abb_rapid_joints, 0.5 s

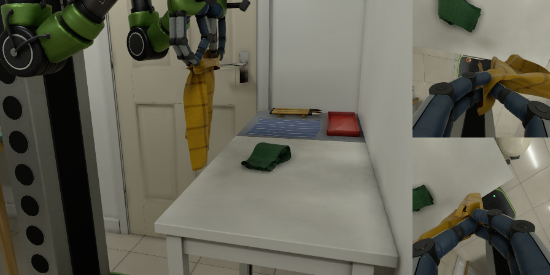R joints -5 -8 139 34 -104 139, 386 -135 1110, 0 1 -100, -47 -88 -1, 0, tips 0 -14 143, 12 -2 144, -12 -3 145. L joints -21 0 131 37 -107 135, 385 38 1109, 0 1 -100, 9 -100 -1, 0, tips 0 14 143, 12 4 144, -12 2 144. Torso joints 772. Base. Camera 659 -854 1154, -31 91 -27, 95 32 -4
T_ROB_R: MoveAbsJ [-4.6,-7.5,138.6,34.2,-103.7,139.2], vmax, fine, tool0;
T_ROB_R: g_MoveTo 0.0;
T_ROB_R: Set_thumb [0.0,-14.2,142.8];
T_ROB_R: Set_index [11.5,-2.2,143.8];
T_ROB_R: Set_middle [-11.5,-3.0,144.9];
T_ROB_L: MoveAbsJ [-20.9,-0.5,131.3,36.9,-107.1,134.7], vmax, fine, tool0;
T_ROB_L: g_MoveTo 0.0;
T_ROB_L: Set_thumb [0.0,13.9,142.7];
T_ROB_L: Set_index [11.5,3.6,143.7];
T_ROB_L: Set_middle [-11.5,2.5,144.0];
Set_torso [771.6];
Set_base [0.0,0.0,0.0];

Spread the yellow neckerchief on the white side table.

T_ROB_R: MoveAbsJ [-2.9,-13.9,135.8,33.8,-97.0,132.6], vmax, fine, tool0;
T_ROB_R: Set_thumb [0.0,4.6,133.7];
T_ROB_R: Set_index [11.5,-15.3,135.9];
T_ROB_R: Set_middle [-11.5,-18.2,135.1];
T_ROB_L: MoveAbsJ [-22.7,-6.1,128.7,34.8,-98.7,131.0], vmax, fine, tool0;
T_ROB_L: Set_thumb [0.0,-3.9,134.5];
T_ROB_L: Set_index [11.5,14.9,136.6];
T_ROB_L: Set_middle [-11.5,16.5,135.9];
Set_base [-0.1,-0.1,0.0];
